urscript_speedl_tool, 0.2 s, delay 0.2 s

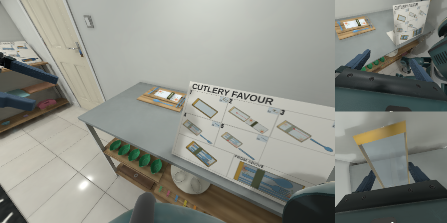R 704 260 253, 49 84 -22, -42 0 -91, 87. L -273 105 220, 74 60 31, 37 2 -93, 110. Base. Head -9 37. Camera 425, 0 60 80, 100 0 0

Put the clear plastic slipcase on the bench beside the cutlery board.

speedl(in_tool([-0.048, -0.006, -0.127, 0.02, -0.70, -0.08]), a=5) # right
rq_move(75) # right
speedl(in_tool([0.000, 0.000, 0.000, 0.00, 0.00, 0.00]), a=5) # left
rq_move(0) # left
set_base([0.000, 0.000, 0.00])
set_head([0.00, 0.00])
